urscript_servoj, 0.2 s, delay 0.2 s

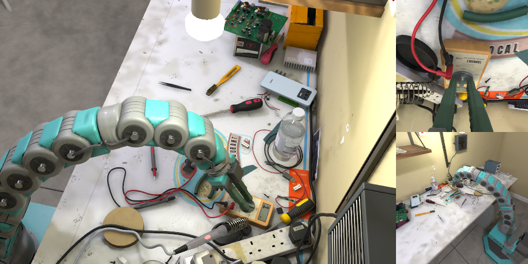R joints -7 10 -8 11 -3 25 29, 728 156 805, 56 -10 -82, 19 98 0, 16. Torso joints 198. Camera 667 -314 1690, -9 59 -80, 98 19 4
servoj([-0.1249, 0.1713, -0.1343, 0.1890, -0.0494, 0.4366, 0.5146])
rq_move(203)
set_torso([0.198])

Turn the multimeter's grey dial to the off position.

rq_move(241)
